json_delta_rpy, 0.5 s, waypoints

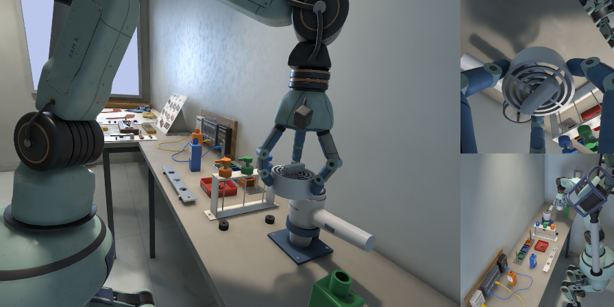R 339 -304 206, 0 -1 -100, -27 96 -1, 69, tips 0 -41 146, 37 23 146, -37 22 146. Base. Camera 61 -588 351, 44 85 -28, 89 -44 8

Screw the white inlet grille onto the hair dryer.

{"arm": {"position": {"x": 92.6, "y": 46.7, "z": 3.3}, "rotation": {"roll": 0.1, "pitch": 0.4, "yaw": 12.2}, "grip": 0.38, "thumb": {"thumb_x": 0.0, "thumb_y": 39.3, "thumb_z": -16.7}, "index": {"index_x": -46.0, "index_y": -30.0, "index_z": -28.0}, "middle": {"middle_x": 46.2, "middle_y": -27.4, "middle_z": -27.7}}}
